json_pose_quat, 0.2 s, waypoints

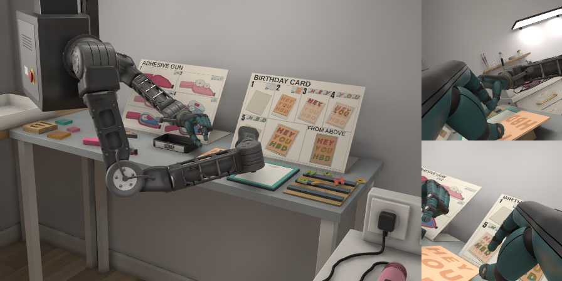R 497 -286 935, 30 71 -64, 45 49 75, 12, tips 15 28 124, 15 65 125, 7 44 74, -10 40 66. L 423 -166 933, -3 -77 -64, -19 63 -75, 12, tips 15 -28 124, 15 -66 126, 6 -44 74, -10 -40 66. Base. Camera -364 -1582 1435, 48 83 -30, 87 -49 3
{"right": {"position": [0.497, -0.286, 0.935], "rotation": [0.039, 0.280, 0.861, 0.422], "gripper": 0.012, "thumb": [0.015, 0.028, 0.124], "index": [0.015, 0.065, 0.125], "middle": [0.007, 0.044, 0.074], "ring": [-0.010, 0.040, 0.066]}, "left": {"position": [0.423, -0.166, 0.933], "rotation": [0.055, 0.077, -0.902, 0.421], "gripper": 0.012, "thumb": [0.015, -0.028, 0.124], "index": [0.015, -0.066, 0.126], "middle": [0.006, -0.044, 0.074], "ring": [-0.010, -0.040, 0.066]}, "base": [0.000, 0.000, 0.000]}

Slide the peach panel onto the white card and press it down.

{"right": {"position": [0.496, -0.284, 0.933], "rotation": [0.036, 0.271, 0.862, 0.426], "index": [0.014, 0.066, 0.125], "middle": [0.006, 0.043, 0.074]}, "left": {"position": [0.422, -0.167, 0.931], "rotation": [0.055, 0.076, -0.902, 0.421], "thumb": [0.015, -0.027, 0.124], "middle": [0.006, -0.044, 0.075], "ring": [-0.010, -0.040, 0.067]}}
